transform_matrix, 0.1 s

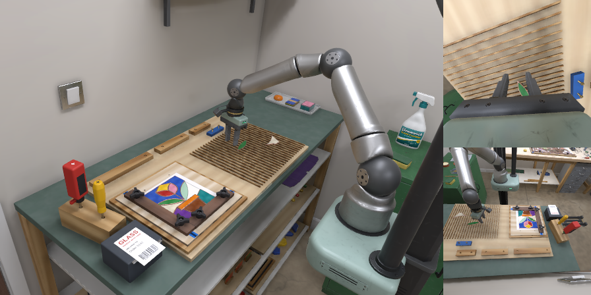R 605 -95 90, 0 0 -100, 98 -21 0, 36. Base. Camera -21 928 762, 47 -72 -51, -80 -59 8
matrix: 0.205 0.979 -0.003 0.605 0.979 -0.205 -0.001 -0.095 -0.002 -0.003 -1.000 0.090; gripper: 0.036
base: 0.000 0.000 0.000

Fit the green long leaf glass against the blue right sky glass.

matrix: -0.064 0.998 -0.003 0.603 0.998 0.064 -0.001 -0.155 -0.001 -0.003 -1.000 0.087
